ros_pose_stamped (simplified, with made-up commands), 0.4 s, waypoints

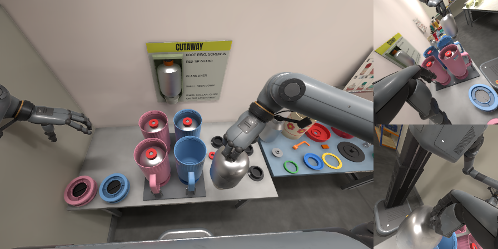R 343 -164 428, -1 3 -100, -54 84 3, 6, tips 17 34 123, 24 58 125, 6 57 124, -14 43 57. L 479 407 378, 1 0 -100, -32 95 0, 96, tips 17 13 122, 29 -106 123, 6 -107 125, -18 -107 121. Base. Camera 125 -4 870, 61 -3 -79, -5 -100 0
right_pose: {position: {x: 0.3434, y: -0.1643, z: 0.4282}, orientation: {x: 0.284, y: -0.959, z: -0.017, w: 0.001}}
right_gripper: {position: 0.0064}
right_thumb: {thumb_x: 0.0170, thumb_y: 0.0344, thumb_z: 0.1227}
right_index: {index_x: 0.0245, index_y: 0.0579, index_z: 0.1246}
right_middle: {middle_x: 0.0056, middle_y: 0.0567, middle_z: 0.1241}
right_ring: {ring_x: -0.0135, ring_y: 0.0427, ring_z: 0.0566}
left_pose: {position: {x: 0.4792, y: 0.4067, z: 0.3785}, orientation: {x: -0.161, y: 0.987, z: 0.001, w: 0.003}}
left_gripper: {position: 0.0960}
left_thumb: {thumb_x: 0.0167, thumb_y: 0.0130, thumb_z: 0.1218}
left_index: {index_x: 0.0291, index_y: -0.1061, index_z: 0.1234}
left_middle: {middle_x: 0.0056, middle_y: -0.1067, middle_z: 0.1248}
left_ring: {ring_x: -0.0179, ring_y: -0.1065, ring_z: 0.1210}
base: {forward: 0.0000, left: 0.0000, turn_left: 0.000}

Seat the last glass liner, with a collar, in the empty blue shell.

right_pose: {position: {x: 0.3594, y: -0.1443, z: 0.5474}, orientation: {x: 0.346, y: -0.938, z: -0.018, w: 0.004}}
right_gripper: {position: 0.0000}
right_thumb: {thumb_x: 0.0200, thumb_y: 0.0588, thumb_z: 0.1129}
right_index: {index_x: 0.0235, index_y: 0.0433, index_z: 0.1189}
right_middle: {middle_x: 0.0056, middle_y: 0.0441, middle_z: 0.1173}
right_ring: {ring_x: -0.0134, ring_y: 0.0427, ring_z: 0.0566}
left_pose: {position: {x: 0.4790, y: 0.4070, z: 0.3783}, orientation: {x: -0.161, y: 0.987, z: 0.001, w: 0.003}}
left_thumb: {thumb_x: 0.0165, thumb_y: 0.0133, thumb_z: 0.1222}
left_index: {index_x: 0.0288, index_y: -0.1061, index_z: 0.1235}
left_middle: {middle_x: 0.0056, middle_y: -0.1069, middle_z: 0.1248}
left_ring: {ring_x: -0.0178, ring_y: -0.1067, ring_z: 0.1209}
